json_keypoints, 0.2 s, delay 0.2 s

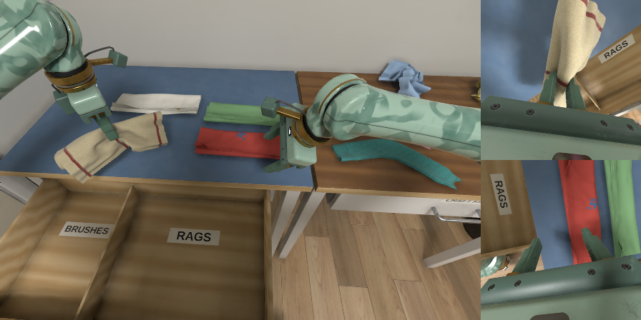R 517 -66 861, 32 41 -85, 94 -4 33, 70. L 549 291 895, 1 0 -100, -81 -58 -1, 17. Base. Head 0 52. Camera 198 0 1240, 62 0 -79, 0 -100 0
{"right": {"points": [478.5, -115.7, 963.3, 474.4, -64.3, 846.0, 559.3, -68.0, 875.9]}, "left": {"points": [547.6, 291.1, 1015.1, 533.3, 280.0, 895.0, 563.7, 301.8, 895.2]}, "base": [0.0, 0.0, 0.000], "head": [0.002, 0.907]}

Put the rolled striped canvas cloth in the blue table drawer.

{"right": {"points": [478.2, -115.7, 963.3, 474.4, -64.3, 845.9, 559.1, -68.0, 876.1]}, "left": {"points": [514.4, 321.9, 1014.2, 504.0, 310.4, 894.2, 525.9, 333.1, 894.3]}, "base": [-0.1, -0.2, 0.000], "head": [0.002, 0.908]}
